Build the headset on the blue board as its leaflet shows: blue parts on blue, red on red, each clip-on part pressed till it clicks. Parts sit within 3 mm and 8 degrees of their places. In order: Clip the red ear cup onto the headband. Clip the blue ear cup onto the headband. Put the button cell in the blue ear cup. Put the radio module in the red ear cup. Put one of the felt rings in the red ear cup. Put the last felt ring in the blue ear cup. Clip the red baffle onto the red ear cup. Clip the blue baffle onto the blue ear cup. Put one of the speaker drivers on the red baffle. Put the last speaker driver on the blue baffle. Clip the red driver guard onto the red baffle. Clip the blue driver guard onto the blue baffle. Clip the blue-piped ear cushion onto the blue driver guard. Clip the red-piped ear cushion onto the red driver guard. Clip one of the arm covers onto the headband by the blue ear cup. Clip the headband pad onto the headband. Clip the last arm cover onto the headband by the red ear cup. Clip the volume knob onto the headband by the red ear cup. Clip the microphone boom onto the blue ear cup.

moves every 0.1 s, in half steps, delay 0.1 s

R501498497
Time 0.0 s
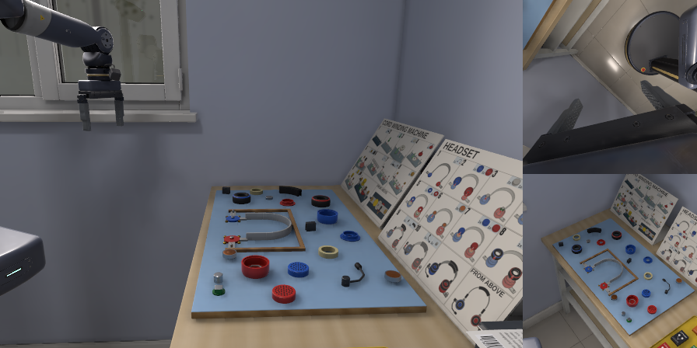C514 R390536517500600500461500408110e360456440

R504498483
R509500461
R515498434
R523496409
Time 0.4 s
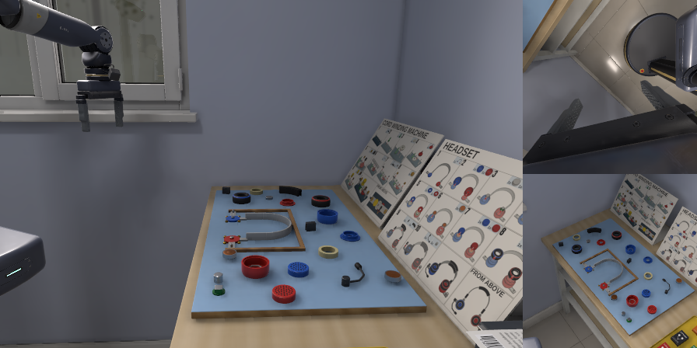C514 R392536511500600500461500408110e360455437

R528496395
R528496392
R527496390
R528496387
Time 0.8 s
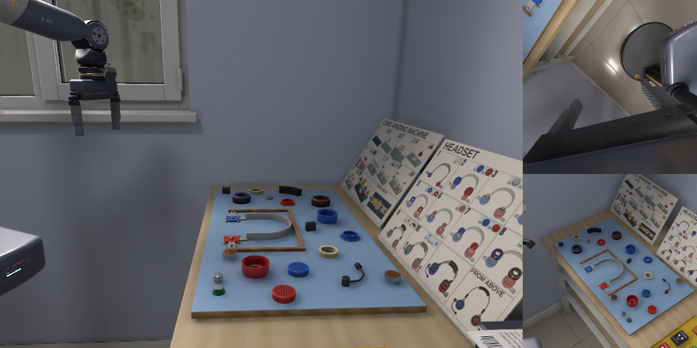C514 R398535489500600501461501408110e356450422

R527496390
R528496392
R528496392
R529496389
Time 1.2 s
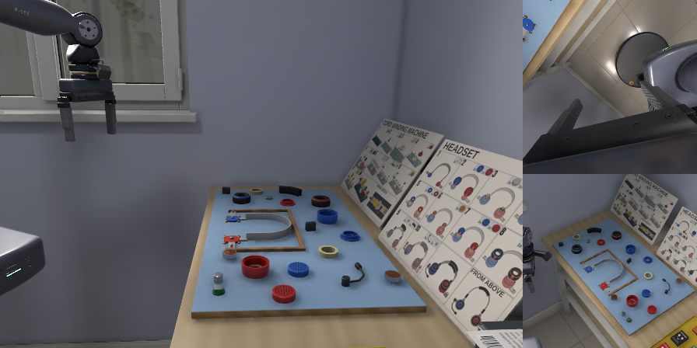C514 R404535466500600501461501408110e349449408

R528496387
R529496389
R529496389
R529496389
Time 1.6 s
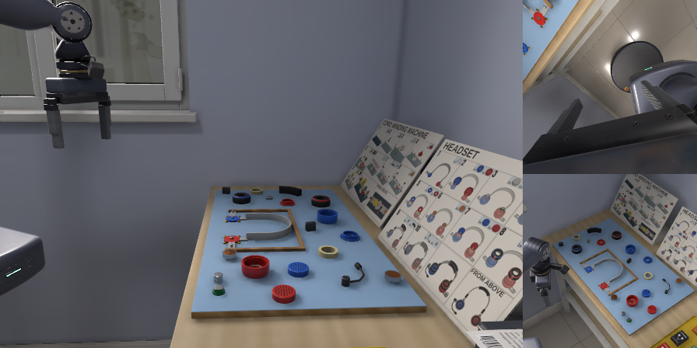C514 R410534442500600501461501408110e341449402

R529496389
R529498389
R529498389
R529498389
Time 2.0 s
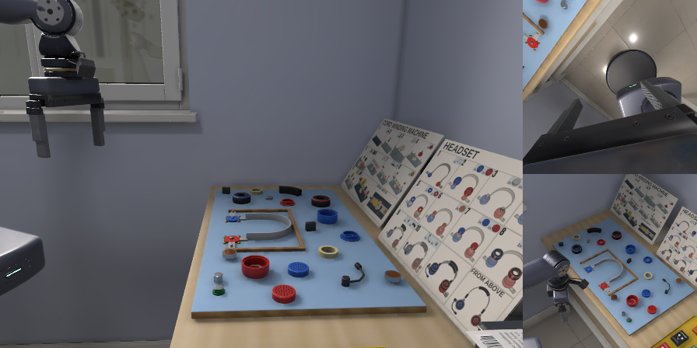C514 R416534419500600501461501408110e336449404

R529500389
R531500388
R531502388498500501500
R529504389
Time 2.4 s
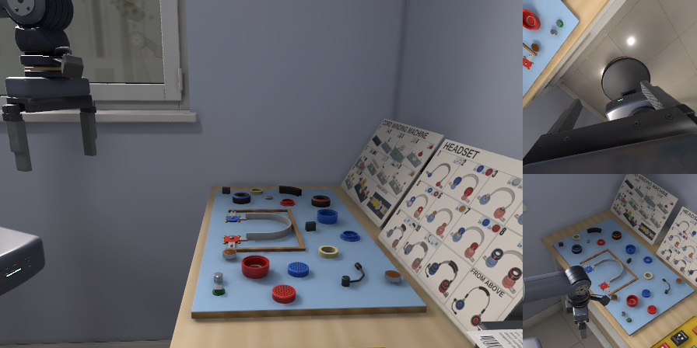C514 R423534395500600501461501408110e341449407

R527506397
R523506414
R518506436
R511506455
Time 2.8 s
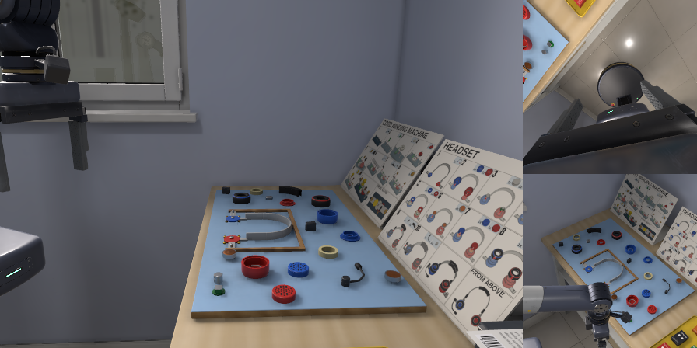C514 R428535375500600501461501408110e352449404

R506504472
hold
hold
hold
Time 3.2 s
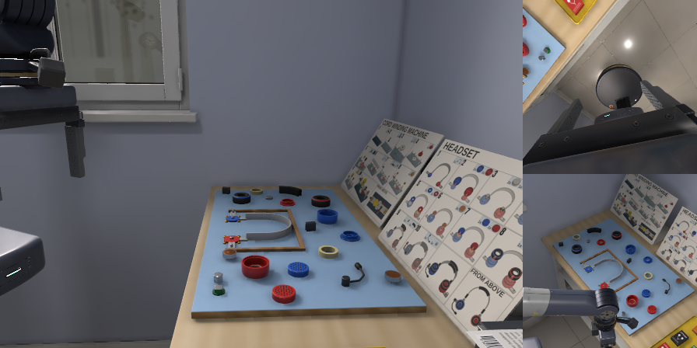C514 R429536370500600500461500408110e356449402

B502502503
B508509511
B517518523
B525527533
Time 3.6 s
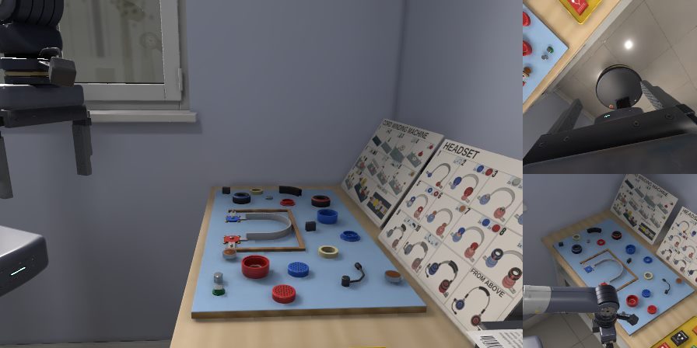C514 R432536374500600500463500407110e357449403

B532534543
B537541551
R503500501 B540545556
B542548559
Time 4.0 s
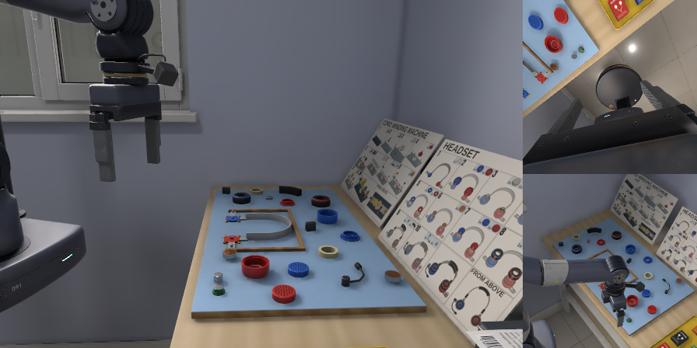C514 R456536397500600500476500403110e376449414

B543549561
B542548560
B540545556
B536540550
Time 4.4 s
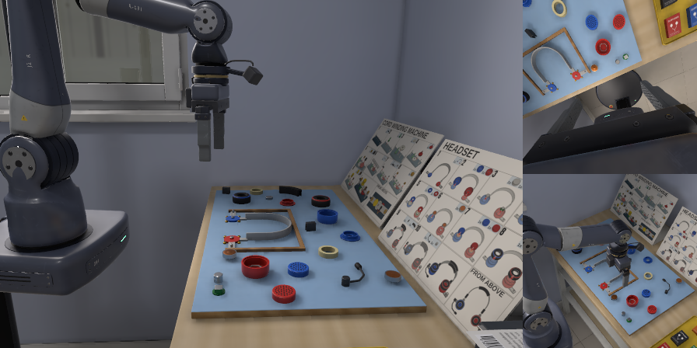C514 R482536432500600500493500400110e399449435

R496498498502500499500 B531534543
B524526533
B516518522
B508509511
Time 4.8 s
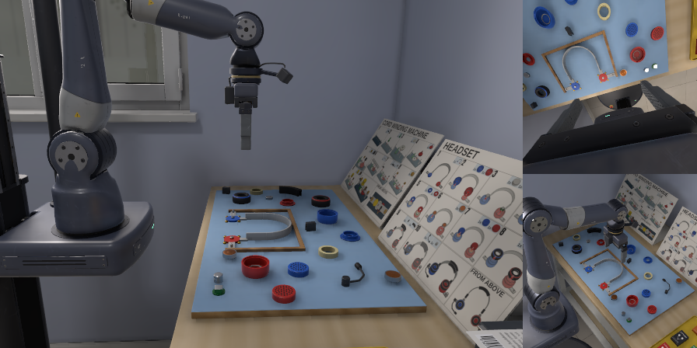C514 R495536457500600500505500400110e413449452

hold
hold
hold
hold
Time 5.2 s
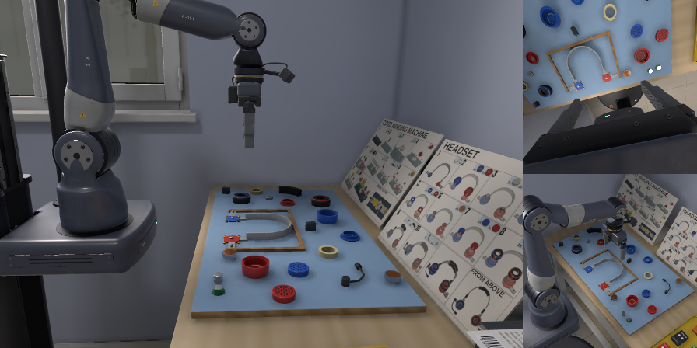C514 R495536459500600501506501400110e415449455

R502512485500500500460
R505530466
R505552449
R507570441
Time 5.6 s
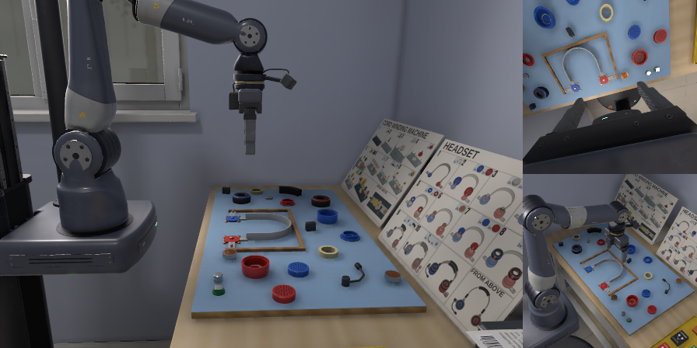C514 R496540455500600501506501400093e417449454

R508582438
R509586440
R509586440
R507588441
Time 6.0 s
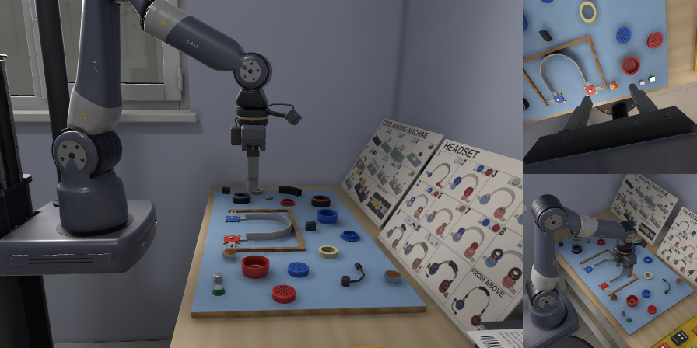C514 R498558442500600501506501400070e427451451

R507590444
R507590448
R506578458
R504564469
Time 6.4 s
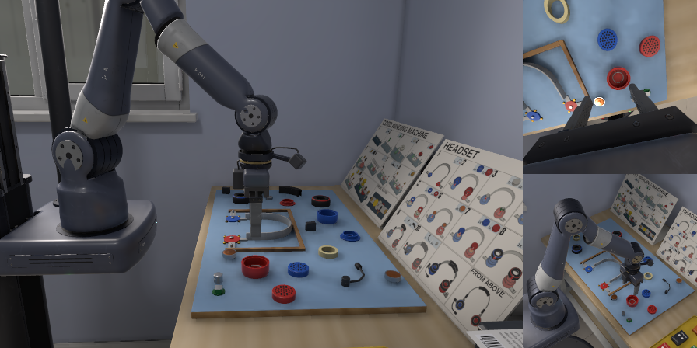C514 R500578430499600501506501400070e442456445

R502548480
R500532486
R500516493
hold
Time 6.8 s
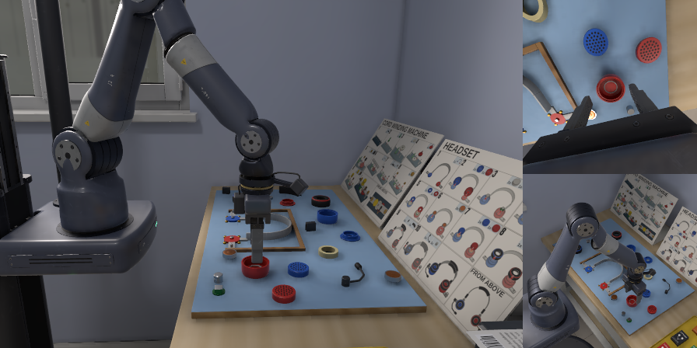C514 R500587426500600501506501400070e450461441

hold
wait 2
R497514499
R494530499
R497532499
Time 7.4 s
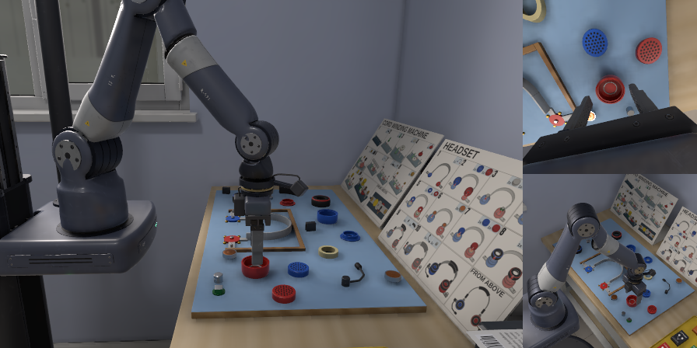C514 R500589426500600500506500400070e452462440

R497526499
R500520500
R498514501
R500506500
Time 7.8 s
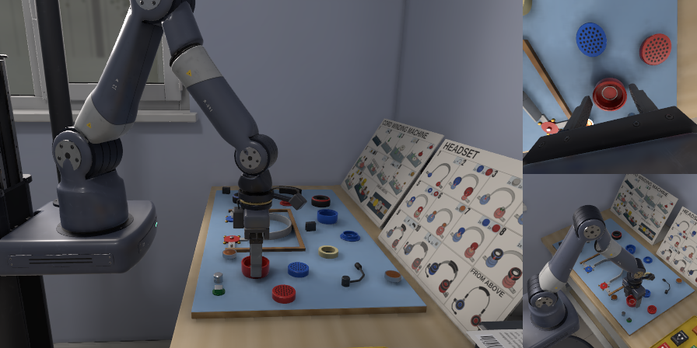C514 R500595426500600500506500400070e456465439

hold
hold
R497498499500500500475
hold
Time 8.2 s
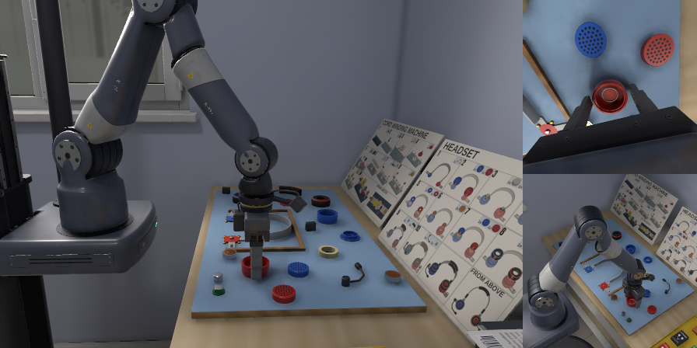C514 R500596426500600500506500400070e456465439

hold
R500500500
hold
hold
hold
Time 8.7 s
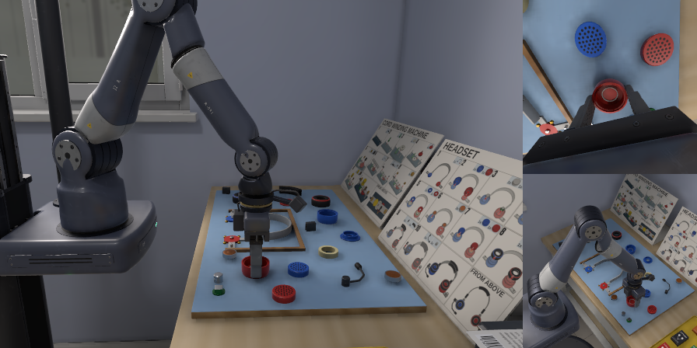C514 R500596426500600500506500400056e456465439

hold
R500482500
R498462504
R492454531
R483458563
R478466585
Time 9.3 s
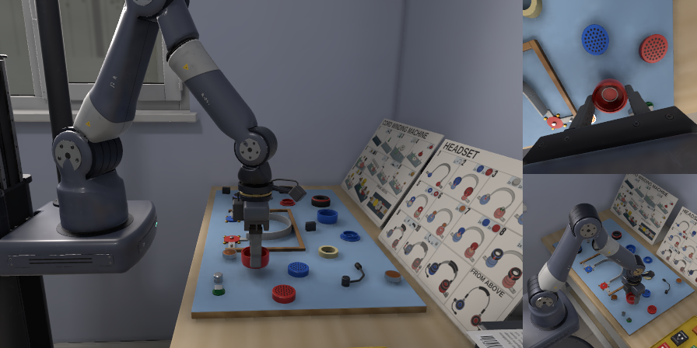C514 R499590428500600500506500400056e452462441

R477476593
R476484601
R476492601
R478500588
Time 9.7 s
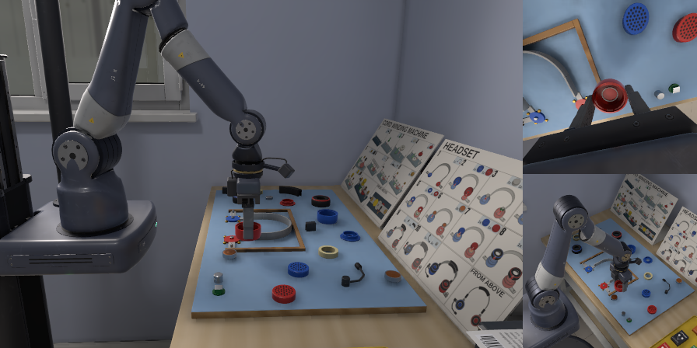C514 R495584448500600500506500400056e444457452

R483504570
R488508548
R492512531
R495508515
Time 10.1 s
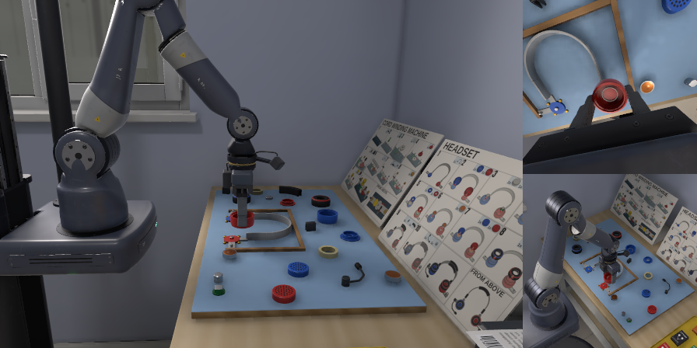C514 R491585464500600500506500400056e443456458

hold
hold
hold
R500500500
R497500499
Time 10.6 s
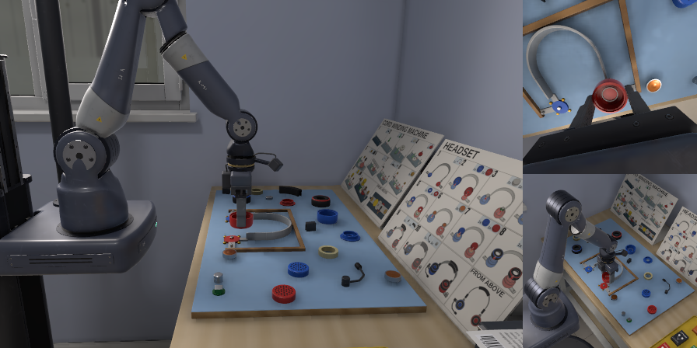C514 R490586466500600501506501400056e443457459

R483506499
R468514499
R471518499
R480520498
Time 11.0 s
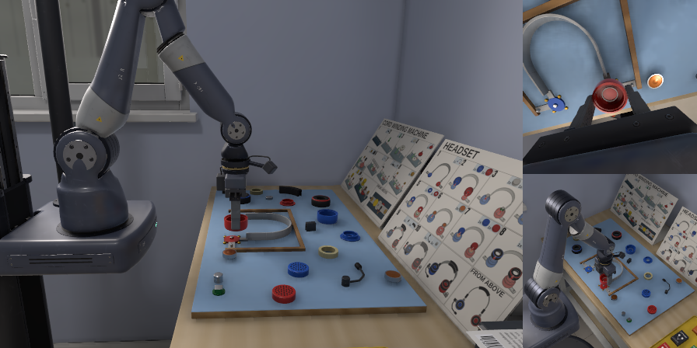C514 R486588466500600500506500400056e443456459

R490522499
R497522499
R500518500
R500514500
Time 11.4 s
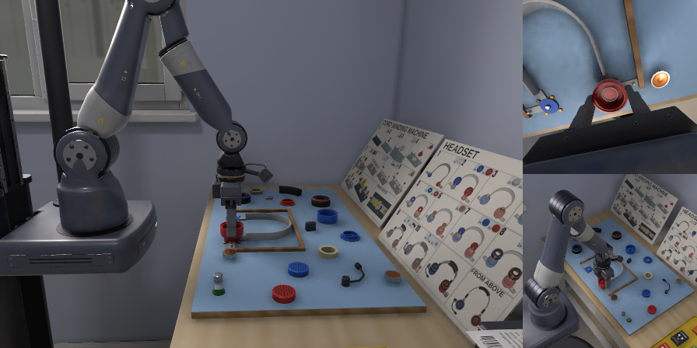C514 R485593466500600500506500400056e446458460

R499512498
R499512498
R499516498
R499520498
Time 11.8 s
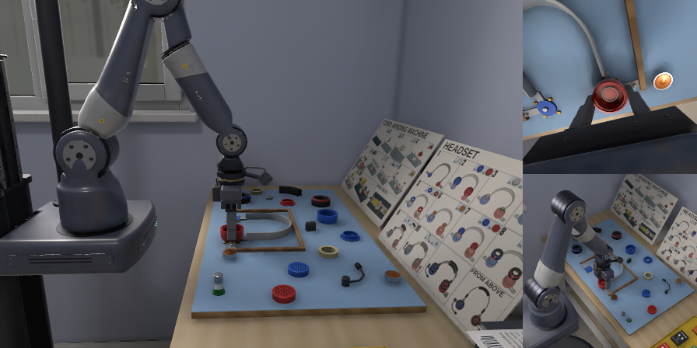C514 R485594466500600501506501400056e448459460

hold
hold
R499510498
R499502498500500500511
R499500498
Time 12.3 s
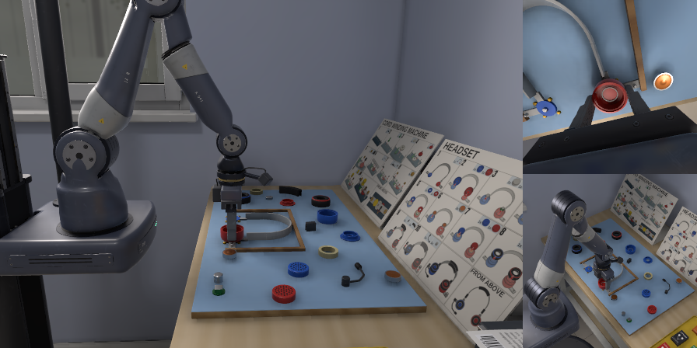C514 R485594466500600501506501400057e448459460

hold
hold
hold
hold
R499474498
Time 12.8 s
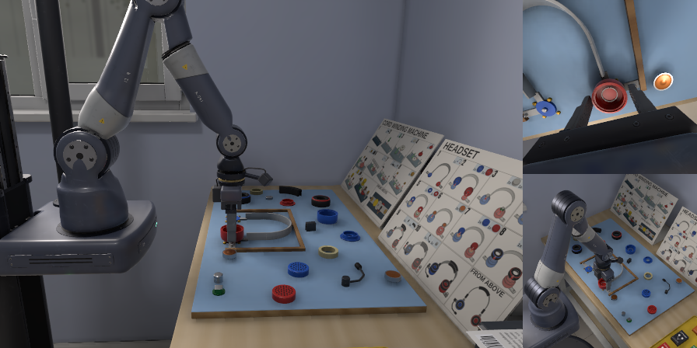C514 R485595466500600501506501400067e448459460

R503446501
R522430512
R547432525500500500503
R570452536
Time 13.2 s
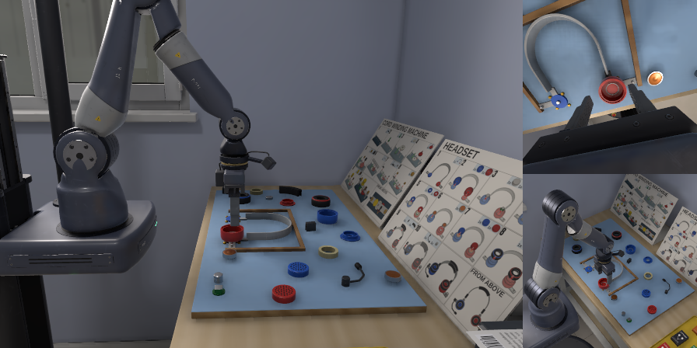C514 R488583468500600501506501400068e440455459

R584476542
R591492546
R591500546
R591506546
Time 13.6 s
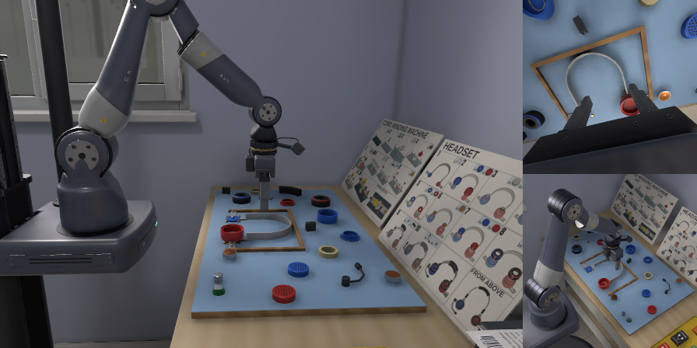C514 R506578477500600500506500400070e446458463

R591512546
R591516546
R591518546
R590520544
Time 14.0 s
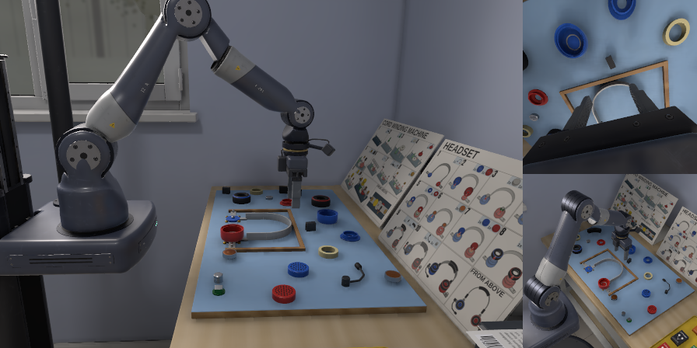C514 R526581488499600500506500400070e460468469

R587522544
R574522538
R560520531
R545516521
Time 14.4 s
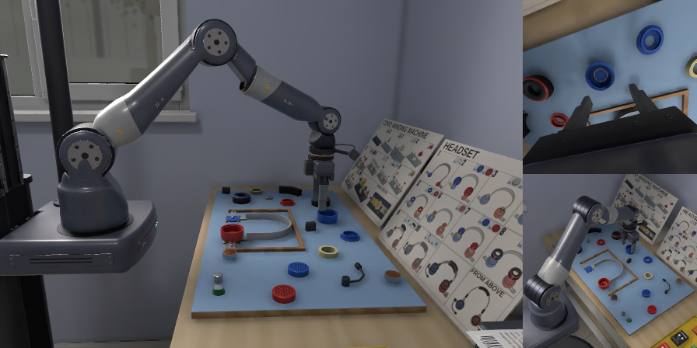C514 R544586497499600500506500400070e473482475

R527512513
R513504506
R503500501
hold
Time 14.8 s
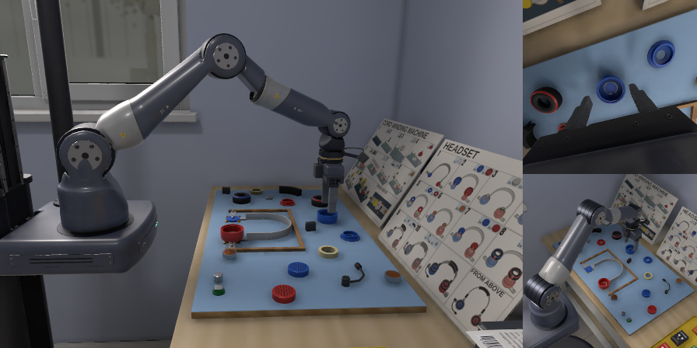C514 R549588500500600501506501400070e478489477

hold
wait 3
R496496498
hold
hold
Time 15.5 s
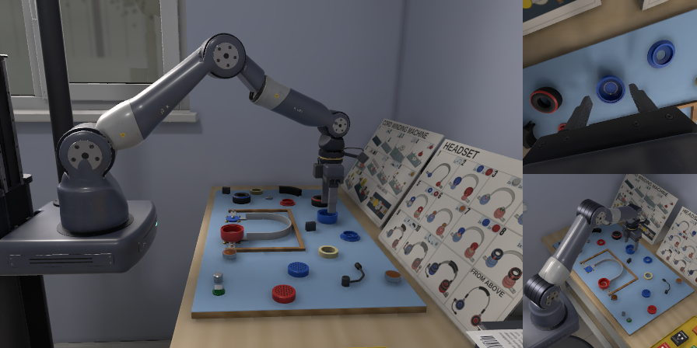C514 R549588500500600501506501400070e478488477

hold
R498514497
R498528497
R498530497
R499522498
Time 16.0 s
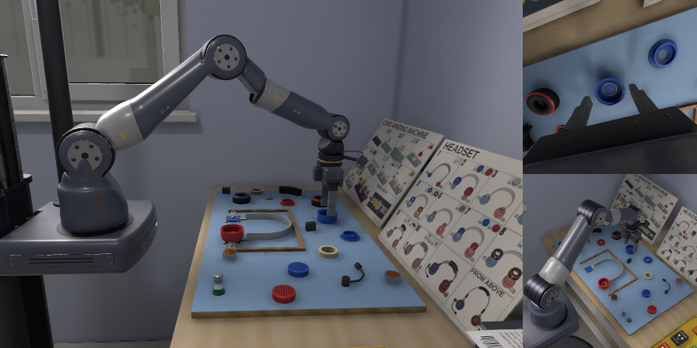C514 R549591499500600501506501400070e479490477

R497516499
R497512499
hold
hold
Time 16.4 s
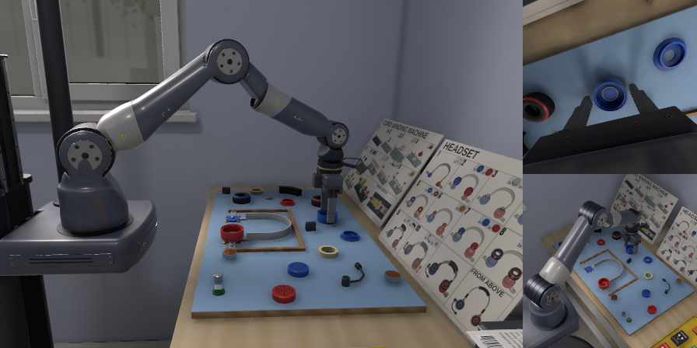C514 R549596499500600501506501400070e480492477

R499498498500500500475
hold
hold
hold
